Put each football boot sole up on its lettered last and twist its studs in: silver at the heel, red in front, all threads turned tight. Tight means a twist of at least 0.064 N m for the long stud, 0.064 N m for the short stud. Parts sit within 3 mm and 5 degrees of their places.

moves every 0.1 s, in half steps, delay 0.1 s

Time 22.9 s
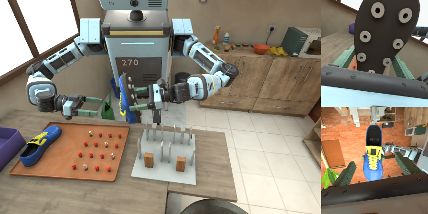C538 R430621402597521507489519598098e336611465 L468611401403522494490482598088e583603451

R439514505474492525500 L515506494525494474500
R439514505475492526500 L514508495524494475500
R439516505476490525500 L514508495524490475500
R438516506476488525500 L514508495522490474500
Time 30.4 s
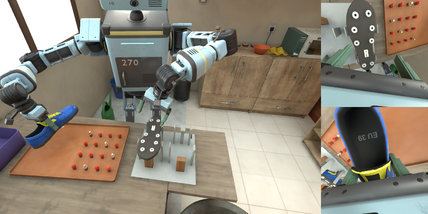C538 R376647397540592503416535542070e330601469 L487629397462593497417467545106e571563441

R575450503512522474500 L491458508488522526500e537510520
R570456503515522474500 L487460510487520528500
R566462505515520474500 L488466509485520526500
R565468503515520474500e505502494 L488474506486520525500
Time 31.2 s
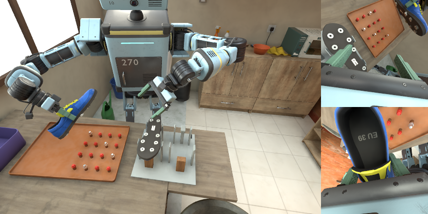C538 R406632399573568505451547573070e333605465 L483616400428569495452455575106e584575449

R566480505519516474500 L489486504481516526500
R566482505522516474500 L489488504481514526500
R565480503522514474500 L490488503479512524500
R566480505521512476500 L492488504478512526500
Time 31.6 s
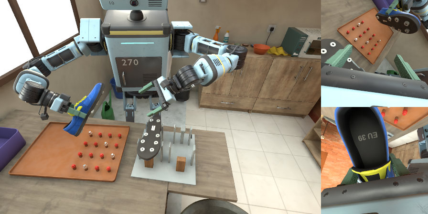C538 R422627400587550506471540587070e336610463 L481613401414551494471462588106e588585452

R565480503524512475500 L491488506478512526500e510544513
R565480503524512475500e517522488 L491490506478510526500e509544512
R565480503524510475500e518522486 L489488504475510526500
R565478503524508475500e522526487 L491488506475508526500
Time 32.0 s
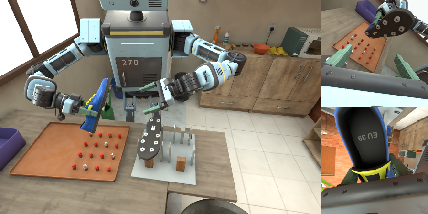C538 R435623401594534506483529594070e340615460 L479611402406534494484472595106e590595454

R566480505525506474500e527532488 L492490504476506525500
R564480505525506474500 L492490504476506525500
R562482504525506476500 L489490504475504526500
R562480504525504476500 L489490504475502526500
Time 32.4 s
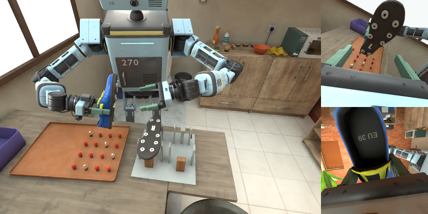C538 R451618402599512507492510599070e346622457 L477608403401512493492490599106e589608458

R555480503521502478500 L492490504479502522500
R540486503516502482500 L495494504482502517500
R523492502510500490500 L498496503489500512500
R509496502
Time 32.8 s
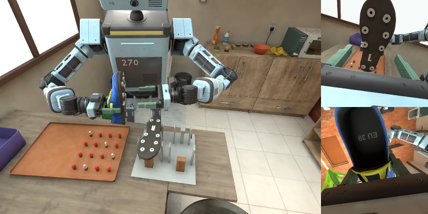C538 R458616402600501507493500600070e352627455 L476607403400500493493500600106e586617460

hold
hold
R500500500
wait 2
L498502499
hold
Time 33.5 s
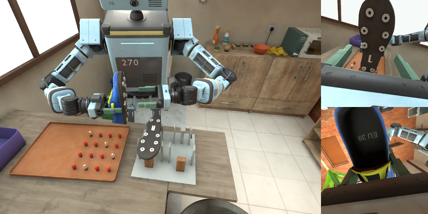C538 R459616402600501507493500600070e353627455 L476607403400500493493500600106e586618460

hold
hold
L474504498502500504500
L448506496504500508500e459534482
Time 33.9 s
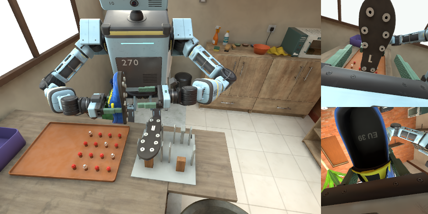C538 R459615402600501507493500600070e353627455 L474607403400499493493499600106e584619459

L438506496
L442500494
L448498496502500501500
L454498498
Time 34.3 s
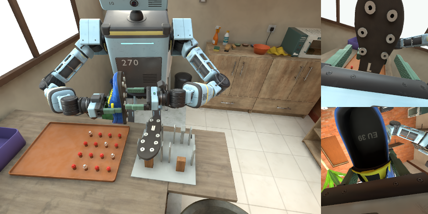C538 R459615402600501507493500600070e353627455 L461608402400496493493497600106e575623454

L473500500
hold
hold
L502500501500500500460
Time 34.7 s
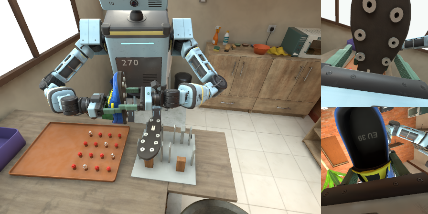C538 R459616402600501507493500600070e353627455 L457608402400496493493497600106e573623452

L500500500500500500460
L500500500500500500460
hold
hold
L500500500500500500460
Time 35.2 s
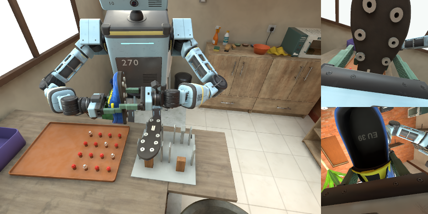C538 R459616402600501507493500600070e353627455 L457608402400496493493497600088e573623452

L500500500500500500490
L500500500500500500490
L500500500500500500490
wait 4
R500500500501502498532
hold
R500498500500500500500
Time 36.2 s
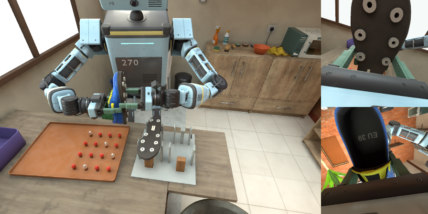C538 R459616402600500506494499600078e352628455 L457608402400496493494497600088e573623452

hold
hold
R500502500
R487502500 L516498502
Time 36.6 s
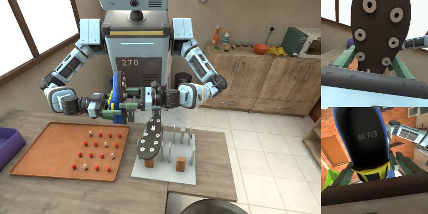C538 R459615402600500507493500600102e353628455 L457608402400496493493497600088e573623452

R467500498 L548500503e532498524
R445500497 L566502502502500497500e544488528
R431502496 L564504498510500490500e546472522
R432506494499500504460 L551508495516500485500e541456508
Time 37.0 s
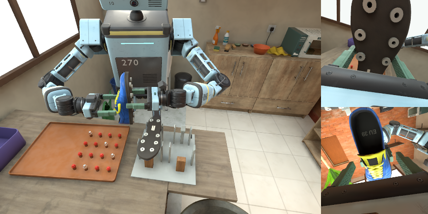C538 R448616401600500506494500600102e347626460 L470609402400500493493494600088e581620457

R443510493498500516460 L539510494521500478500e536444499
R455514494498500526460 L533510492524498475500
R459514495499500529460 L533506492524496475500
R461516496499500529460 L533508492525494474500
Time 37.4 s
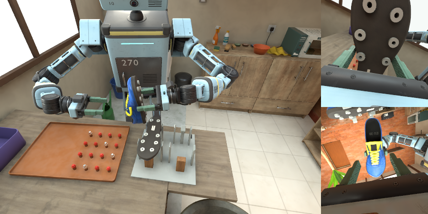C538 R438618400599514506494500600059e341618461 L476611401402517493490480598088e588607456

R460516493499500529500 L532510491523494472500
R459518492499500529500 L533510489522494474500
R459516492499498529500 L534508491524492475500
R458516493499498529500 L534506491524490475500
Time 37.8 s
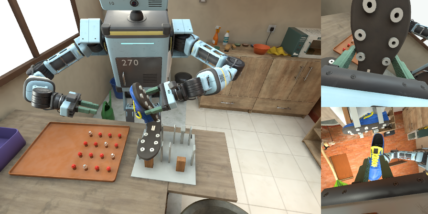C538 R429622399593535506494500600026e338611461 L484613399408538494480466592088e591596455

R459516495499500529500 L534508491521490476500e505450496
R458516493499500529500 L534508491519488474500
R458514493499500529500 L534508491520488473500
R458516493499500529500 L533508492519488474500
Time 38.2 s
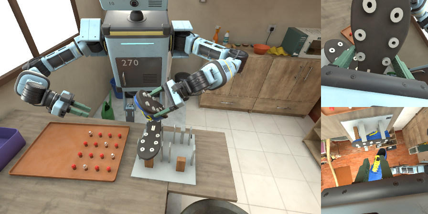C538 R419626397582557505494500600026e336606460 L492615396419559494462456581088e591585455

R458516493500500527500 L533510492519486474500
R458516493500500527500 L533510492519484474500
R456516495499500529500 L533510492518484473500
R456516495499500529500 L533512492516484475500
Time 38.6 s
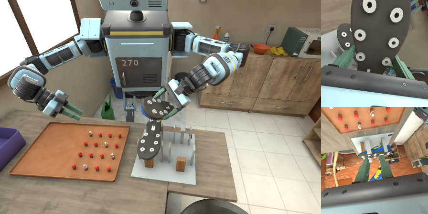C538 R410629395570571505494499600026e335602460 L499617395431572495446454570088e590579453

R458516493499500529500e499480494 L533514492516482475500
R458516493499498529500 L532514494515482474500
R458516493497498528500 L532512494512480474500
R462518494499500529500 L533516492512480474500e486472492
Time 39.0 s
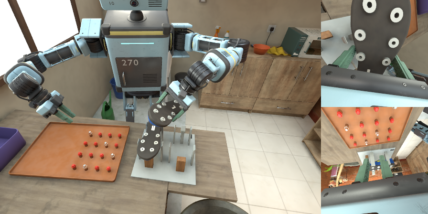C538 R401633394553585504493500600026e335599459 L506621393448585496428459556088e587573452

R462514494499500529500 L533518492512480474500e483472490
R462514494499500529500 L536520492510480473500
R462518494499500529500 L536524492510480473500
R462516494499500529500 L535522493509478474500
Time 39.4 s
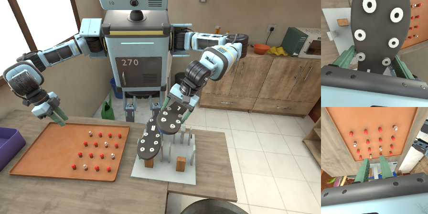C538 R392637392533594502494500600026e336597457 L514625392467594497413471540088e584568449

R464514495499500529500 L532522494508478473500
R464514495497500528500 L532524494506478472500
R464514495497498528500 L532526494505478474500
R468512496499500524500 L529524494504480475500
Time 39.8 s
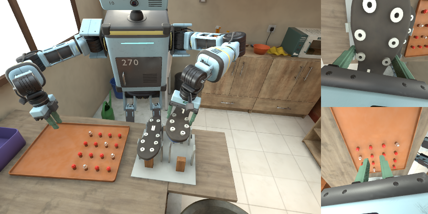C538 R384640391512599501494500600026e337596456 L521631390488599499403488523088e580566446

R475510496500500517500 L521518496503486480500
R484506498499500512500 L514512498501490488500e488490493
L506504499
hold
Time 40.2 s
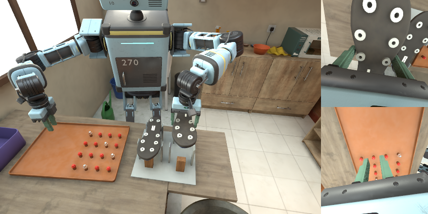C538 R379642390500600500494500600026e338597455 L525635389500600500401500513088e577565445

hold
hold
L498524499
L500550497
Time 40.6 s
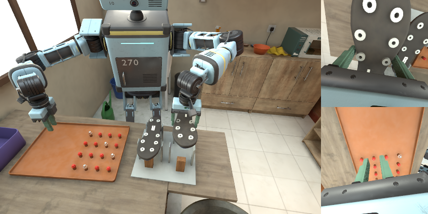C538 R379642391500600500494500600026e338596455 L525637389500600500401500513088e577566444

L500568497
L498568499
L499566502
L499556502e492522491
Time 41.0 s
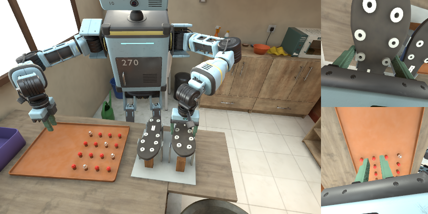C538 R379642390500600500494500600026e338597455 L525654389500600500401499513088e576574442

L500542503
L500530500
L500524500
L502522501
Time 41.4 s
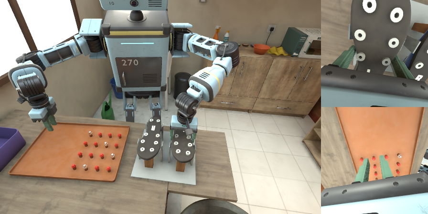C538 R379642390500600500494500600026e338597455 L525660389499600500401499513088e575577441

L502514501
hold
hold
L498500499500500500512
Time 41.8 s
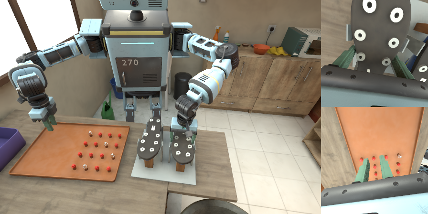C538 R379642391500600500494500600026e338597455 L525662389500600500401500513088e574578441

hold
L500500500
hold
R500500500 L500482500
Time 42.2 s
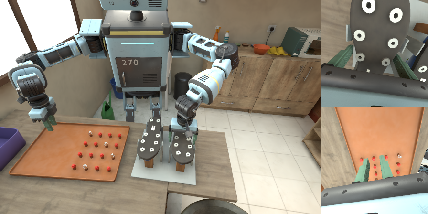C538 R379642391500600500494500600026e338597455 L525662389499600500401499513100e574578441

L500450500
L507424508e516456515
L519414524e530450527
L537424545
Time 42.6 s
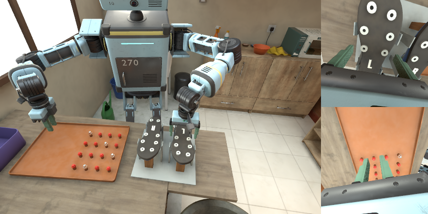C538 R379642390500600500494500600026e337597455 L527648391500600500401500513100e579570444

L555446563
L565468576
L567472580
L567472580e563496582
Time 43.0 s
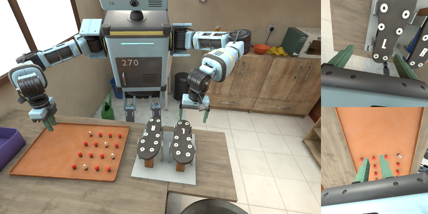C538 R379642390500600500494500600026e337597455 L542637409500600499401500513100e594567460

L566472579e559498589
L559476571
L547480557
L531490538
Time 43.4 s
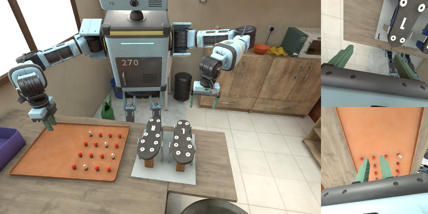C538 R379642391500600500494500600026e337597455 L553633422500600499401500513100e605568479

hold
L503500502501502498500
hold
L500500500
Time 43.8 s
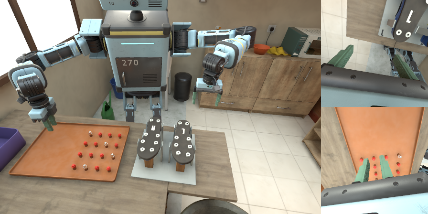C538 R379642390500600500494500600026e337597455 L555632424500600500401500514100e607569481

B500501500
B500505502
B500510504
B500515506
B500520508
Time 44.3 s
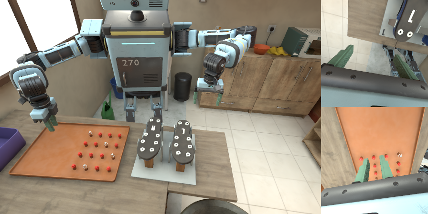C538 R383642390501600500493500600026e342597454 L558632425501600500401501513100e611569483

B500525509
B500528511
B500531512
B501533513
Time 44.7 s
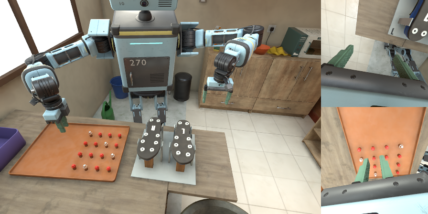C538 R398642388501600500490500599026e356597450 L572632429500600500400500510100e624569488

B501535513
B500536514
B500536514
B500535513
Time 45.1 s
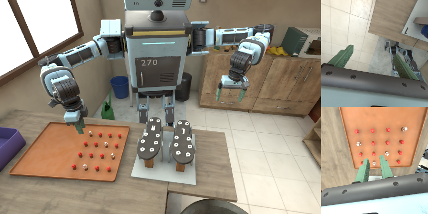C538 R419642386500600500486500599026e375597447 L592632434500600500400500506100e641569496

B500533513
B500531512
B500528511
B500524509
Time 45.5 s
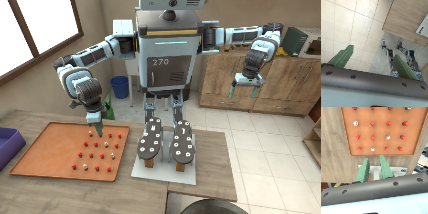C538 R439642386500600500482500598026e391597444 L609632440500600500400500502100e655569504

B500520508
B500516506
B500511504
B500506502
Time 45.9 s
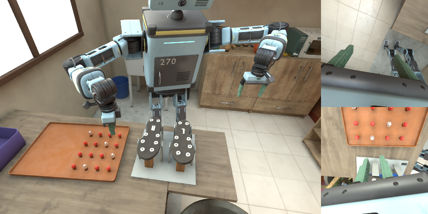C538 R450642386500600500480500598026e400597443 L619632444500600500400500499100e662569508

hold
hold
hold
hold
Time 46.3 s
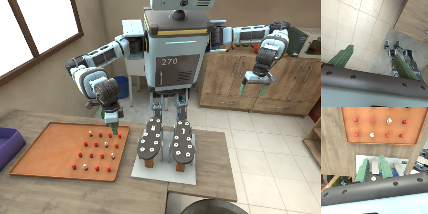C538 R451642386500600500480500598026e400597443 L620632444500600500400500499100e663569508

hold
R500506500500488500500
R496512499500476500500
R496516499500468500500
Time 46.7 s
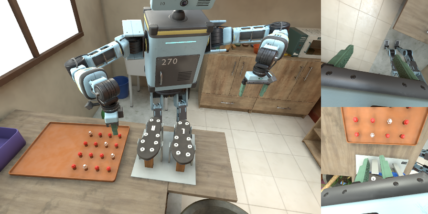C538 R451643386500600500473500596026e400597444 L620632444500600500400500499100e663569508

R496516499500464500500
R496518499502464501500
R494520498502462501500
R494518498500462500500
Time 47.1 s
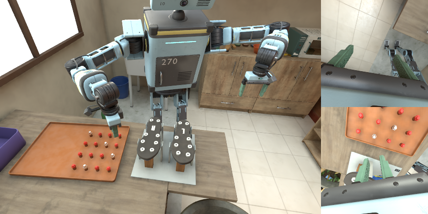C538 R450647386500600500449499586026e400598444 L620632444500600500400500499100e663569508

R496516499500462500500
R496514499501462498500
R496512499501464498500
R496508499500464500500
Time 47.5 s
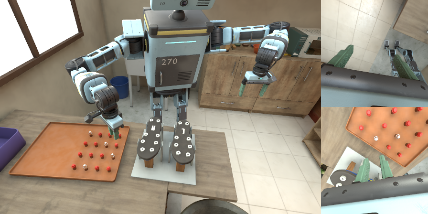C538 R449650385500600500426500567026e400599445 L620632444500600500400500499100e663569508

R496504499500462500500
R496502499500462500500
R494502498500464500500
R494502498501464498500
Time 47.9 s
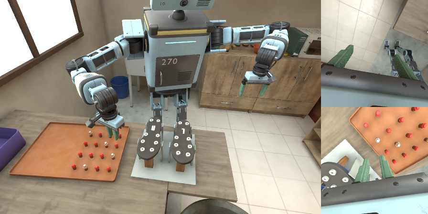C538 R448651385500600500408500540026e400599445 L620632444500600500400500499100e663569508

R496502499501462498500e497492500
R496502499500462500500
R496502499500462500500
R496502499500462500500
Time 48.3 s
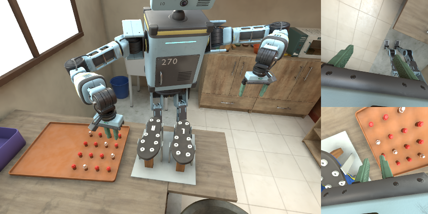C538 R447652385500600500401500515026e399598445 L620632444500600500400500499100e663569508

R496502499500464500500
R496502499501464498500
R496502499501462498500
R496502499500462500500
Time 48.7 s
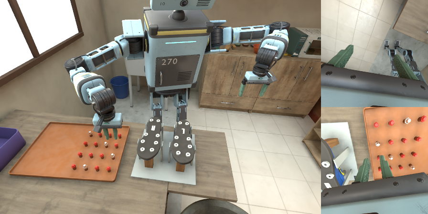C538 R446652385500600500401500486026e399598446 L620632444500600500400500499100e663569508

R496502499500462500500
R496502499502462501500
R496502499502464501500
R496502499500464500500
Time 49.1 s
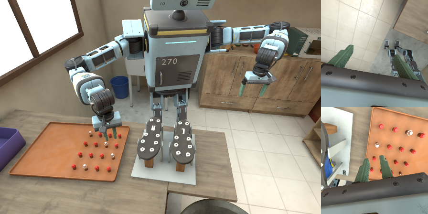C538 R445652384500600500409500458026e399598446 L620632444500600500400500499100e663569508

R494506498501462498500
R496522499501462498500
R496542499500462500500
R496568499500464500500e503514500
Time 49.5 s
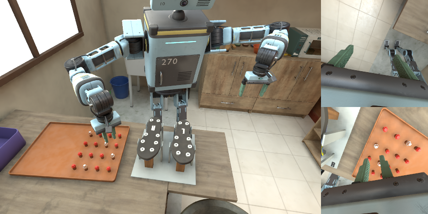C538 R444656384500600500425500434026e398599446 L620632444500600500400500499100e663569508

R496586499500466500500e506520499
R496582499500472500500e508524499
R497564500500478500500
R497538500
